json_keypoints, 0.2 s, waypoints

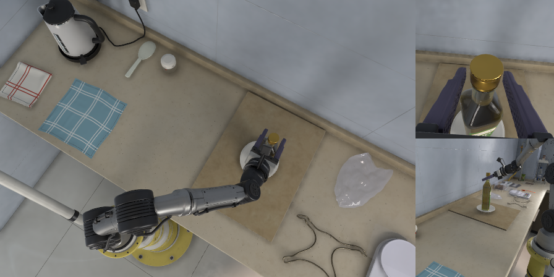R 497 -299 259, 87 0 -49, 0 -100 0, 51. Camera 170 -264 1138, 24 15 -96, 51 -86 -1
{"arm": {"points": [392.8, -298.7, 317.8, 497.0, -263.1, 258.4, 497.2, -334.2, 258.7]}}

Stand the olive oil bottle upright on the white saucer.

{"arm": {"points": [392.2, -299.0, 316.6, 496.1, -254.1, 256.7, 496.4, -343.4, 257.0]}}
